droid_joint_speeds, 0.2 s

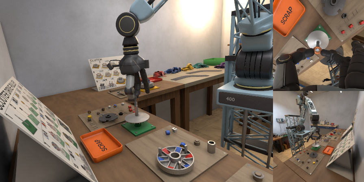R joints -3 21 -41 114 17 51 99, 540 -292 122, 0 0 -100, -83 -55 0, 17, tips 0 -24 158, 30 109 169, 0 16 160, -30 108 169. Torso joints 389. Base. Camera 950 187 321, -64 -73 -26, -73 67 -9

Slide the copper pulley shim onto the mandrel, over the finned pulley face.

[0.02, 0.04, 0.02, 0.03, 0.04, -0.06, -0.03, 0.98, 0.000, 0.000, 0.000, 0.000, 0.000, 0.000, 0.000, 0.000, 0.000, 0.000, 0.000, 0.000, 0.000, 0.000, 0.000, 0.00]
